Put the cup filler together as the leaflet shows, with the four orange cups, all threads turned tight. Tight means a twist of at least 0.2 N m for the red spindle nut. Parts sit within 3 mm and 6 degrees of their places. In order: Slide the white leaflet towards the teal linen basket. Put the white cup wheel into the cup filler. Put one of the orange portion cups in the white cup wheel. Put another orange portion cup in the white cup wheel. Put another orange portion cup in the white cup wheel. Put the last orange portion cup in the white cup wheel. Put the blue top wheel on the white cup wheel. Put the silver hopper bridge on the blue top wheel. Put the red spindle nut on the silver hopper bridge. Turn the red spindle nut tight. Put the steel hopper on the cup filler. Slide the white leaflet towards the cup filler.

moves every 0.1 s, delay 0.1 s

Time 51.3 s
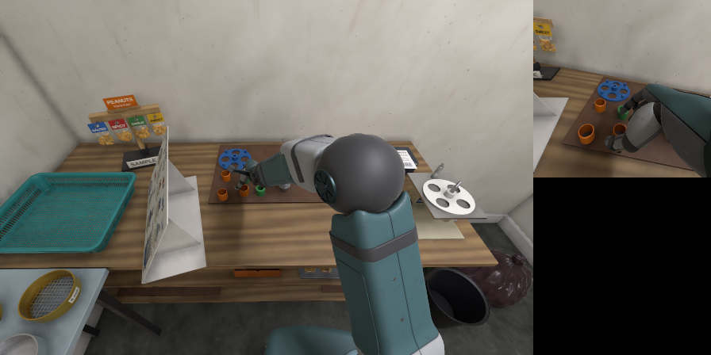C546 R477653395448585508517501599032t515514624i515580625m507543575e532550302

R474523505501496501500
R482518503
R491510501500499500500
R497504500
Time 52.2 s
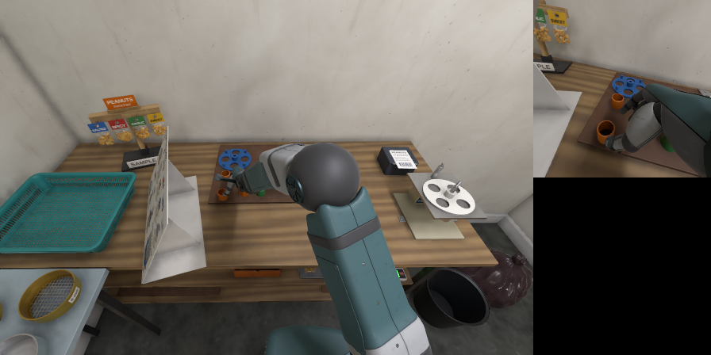C546 R466664397447585506511500599032t515514624i515580625m507543575e523559310

R490517501501499500500
R491516501501499500500t500505500i500496500m500500499
R493512501500499500500t500503500i500497500m500501500
R496507500t500504500i500496500m500500499
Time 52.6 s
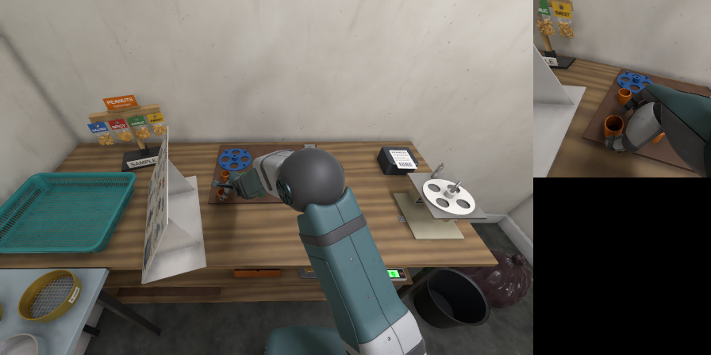C546 R462671397447585505509500600031t515515624i515579625m507543574e520564313

Rt500499500i500501500m499500500
Rt500499500i500500501
Rt500505500i500495500
Rt500512500i500488500
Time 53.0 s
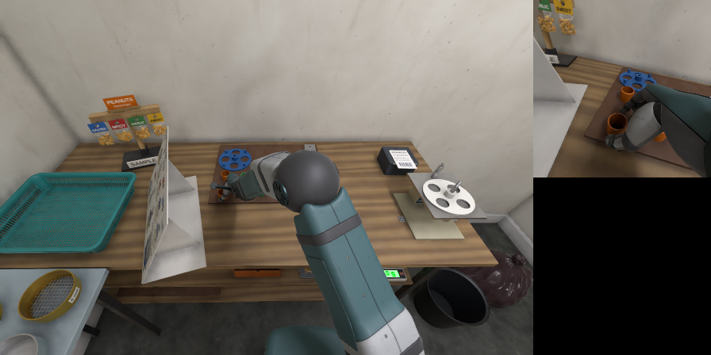C546 R461672397447585504509500600029t515517624i515577626m506543574e519566314

Rt500504500i500496500m501500500
Rt500499500
Rt500502499i500496499
Rt501508498i501491498m500500498
Rt501511498i501488498m500500497
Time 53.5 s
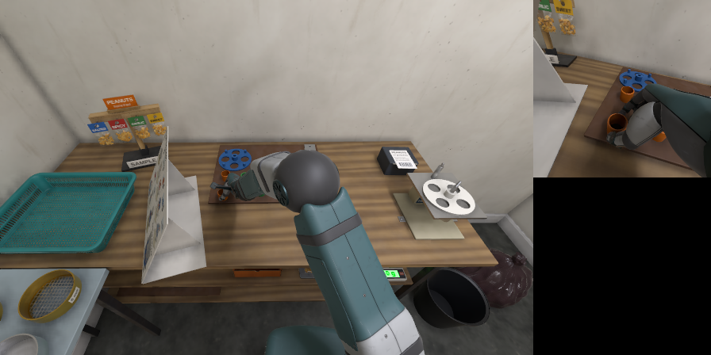C546 R461672397447585505509500600021t515522624i515571626m507543574e519566314

Rm500500497
Ri501490498m500500497
Rt501510498m500500497
Rm500500497
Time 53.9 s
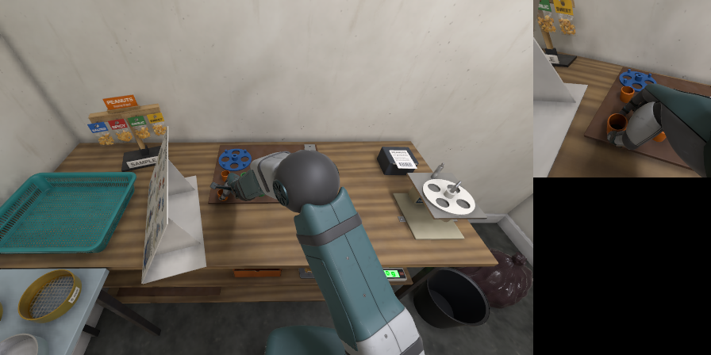C546 R461672397447585505509500600019t515523624i515569625m507543570e519566314

R500498500
R502492498m500500497
R506484496
R513477492500501500500m500500497
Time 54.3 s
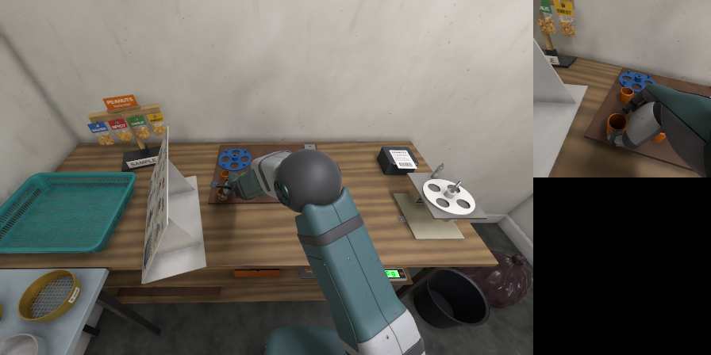C546 R461670397447585505509500600019t515523624i515569625m507543566e520565313

R520473488500502500500
R528470485500503500500
R534468483500504500500m500501498
R540469482500505500500
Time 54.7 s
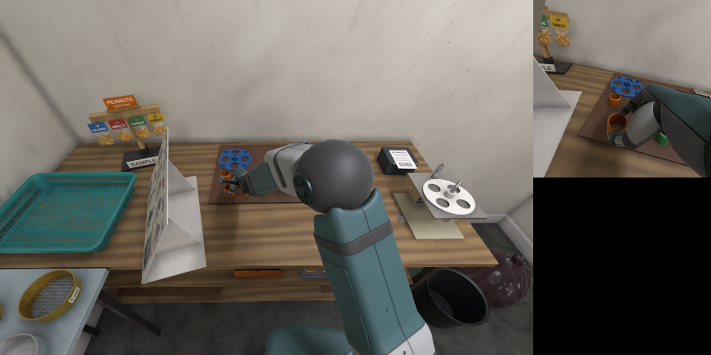C546 R471658392447585507513500599019t515523624i515569625m507544564e526555306

R544472482499506500500
R547477484499507500500
R549480486499508500500
R552484487500509500500
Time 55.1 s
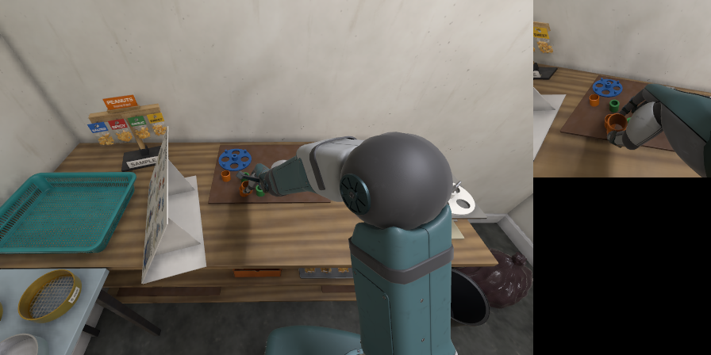C546 R492646385448584513524500597019t515523624i515569625m507544563e539542291

R553486488500509499500
R554489490500510499500
R555490490499511500500
R556491490499512500500
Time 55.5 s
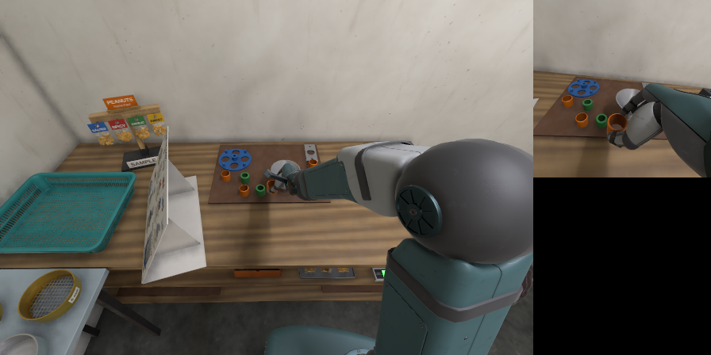C546 R512642381450584519535500593019t515523624i515569625m507544563e545538283

R556491490500512499500
R556492490500512499500
R556491490500512499500
R556490489500513499500
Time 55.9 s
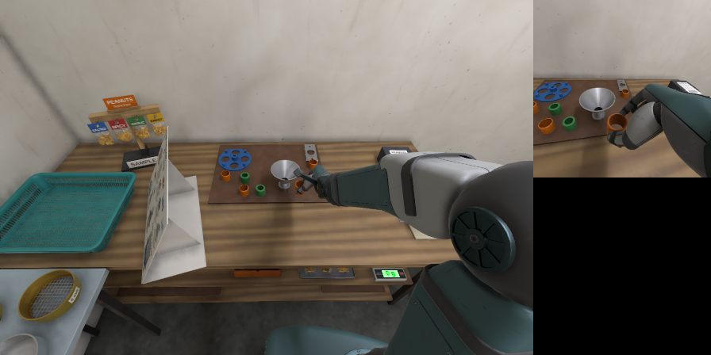C546 R537637376454584528553500585019t515523624i515569625m507544563e552534272

R556490489499513500500
R556489488499513500500
R556488487500513499500
R556488487500514499500
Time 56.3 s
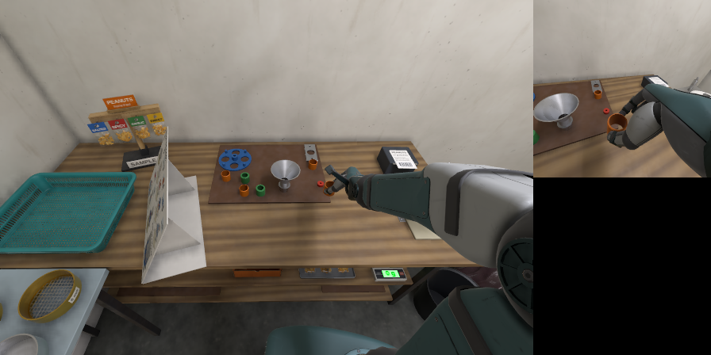C546 R559633372461585536568500574019t515523624i515569625m507544563e554533263

R556488487500514500500
R556488487500514500500
R556488487500514499500
R557488487500513499500
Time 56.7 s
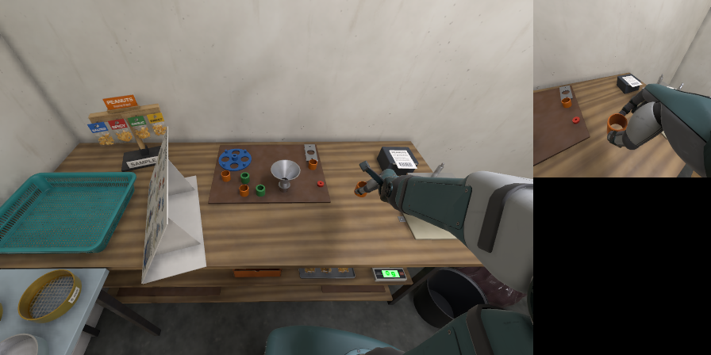C546 R581628367468584543581500559019t515523624i515569625m507544563e554533258

R557489487499513499500
R557490488499513500500
R557491489500513500500
R558493490500513499500
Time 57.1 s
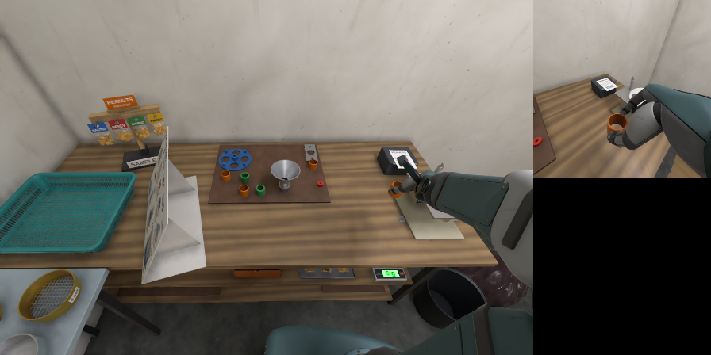C546 R601624364476585547589501545019t515523624i515569625m507544563e554533258

R558495490500512499500
R558498492500512500500
R559501495500511500500
R559506499500510499500
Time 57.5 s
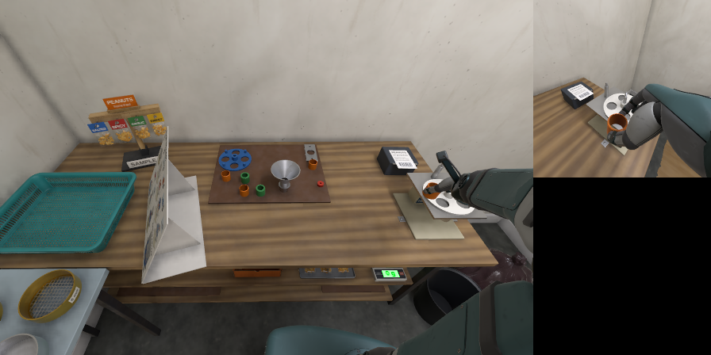C546 R624622361484585551596501529019t515523624i515569625m507544563e559533263

R557511502500508499500
R554516505500507499500
R551520508500506500500
R543523510500504500500
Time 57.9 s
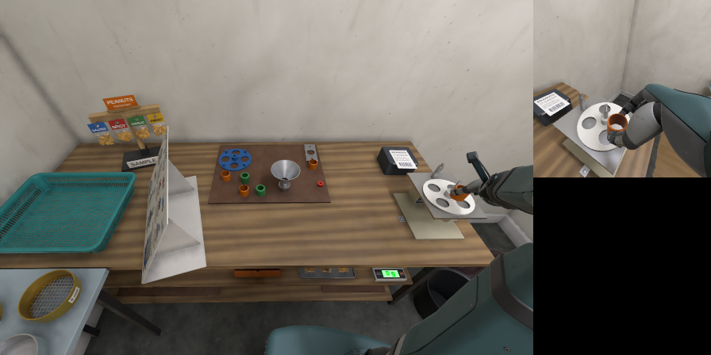C546 R646627363490585552598501518019t515523624i515569625m507544563e570536273

R534523509500503499500
R524520507
R515516505
R508509502t499510498m500501500
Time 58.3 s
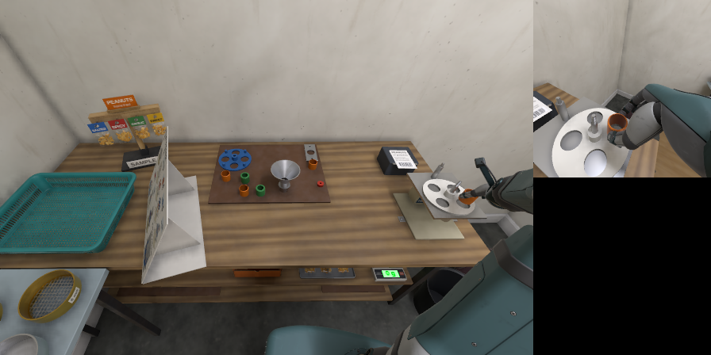C546 R658636367492585552599501515019t515523624i515569625m507544563e581542282

hold
hold
R500500500
hold
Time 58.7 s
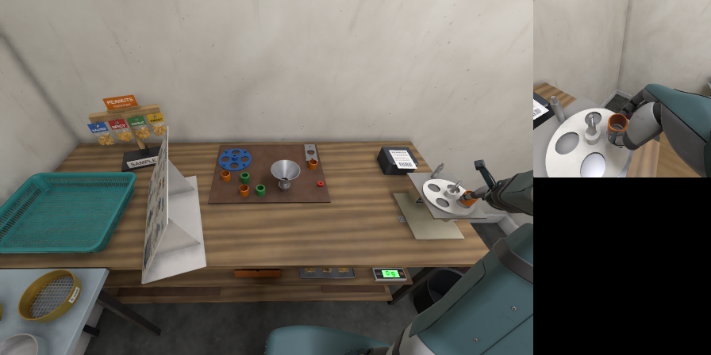C546 R660637368492585552599500514019t513523624i515569625m507545563e583543284

Rt502510498
hold
R500500501
hold
hold
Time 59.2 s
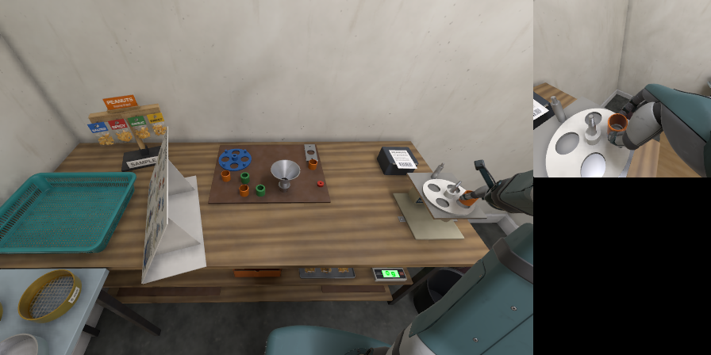C546 R660637368492585552599500515019t514523624i515569625m507545563e583544284

hold
R501505499
R501510499500501500500
R501512500
R500510500
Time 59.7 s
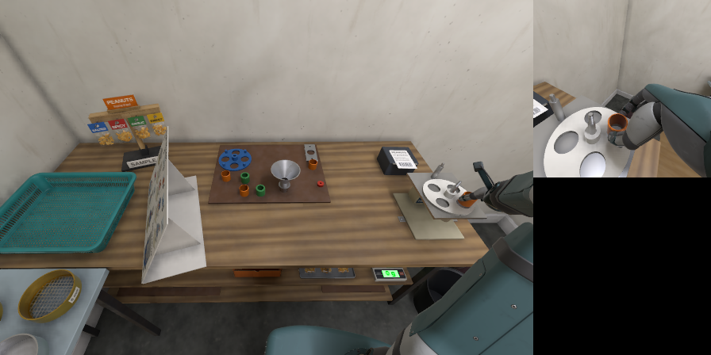C546 R660640368492585552599500514019t514523624i515569625m507545563e584544285

R500506500500500500500
hold
hold
Rt502507499i501493498
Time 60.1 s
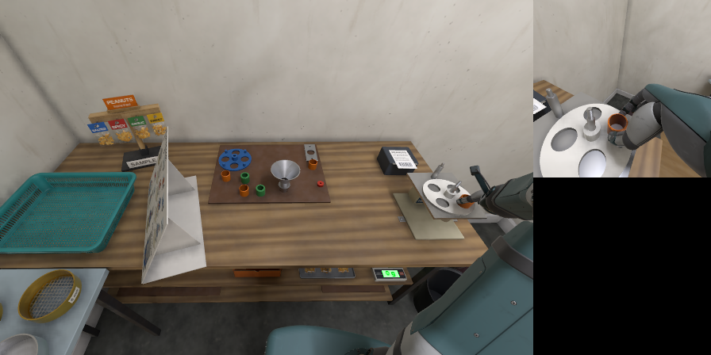C546 R660642368492585552599500514019t514523624i515569625m507545563e585545286

Rt500503500i500497500
Rt500499500i500501500
Rt499497500i500503500
Rt500495500i500505500
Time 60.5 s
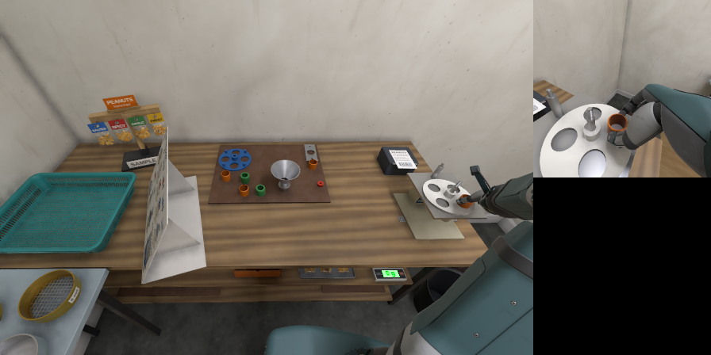C546 R660642368492585552599500514022t514522624i515571626m507545563e585545286

Rt500494500i500506500m500499505
Rt501497500i500504500m500498507
Rm500498507
R500499499m500500506
